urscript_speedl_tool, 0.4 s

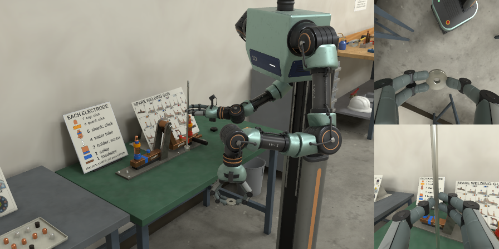R 6 619 1796, -93 4 36, 36 0 93, 4, tips 0 -11 145, 12 10 146, -12 10 146. L 137 704 1105, 0 100 0, 98 0 -20, 28, tips 0 25 130, 12 -21 130, -12 -20 130. Base. Camera 940, 0 36 93, 100 1 0

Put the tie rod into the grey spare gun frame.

speedl(in_tool([-0.001, 0.000, 0.003, 0.00, 0.00, 0.00]), a=5) # right
rq_move(255) # right
set_thumb([0.000, 0.000, 0.000]) # right
set_index([0.000, 0.000, 0.000]) # right
set_middle([0.000, 0.000, 0.000]) # right
speedl(in_tool([0.001, -0.003, 0.000, 0.00, 0.00, 0.00]), a=5) # left
rq_move(228) # left
set_thumb([0.000, 0.000, 0.000]) # left
set_index([0.000, 0.000, 0.000]) # left
set_middle([0.000, 0.000, 0.000]) # left
set_base([0.001, -0.001, -0.002])
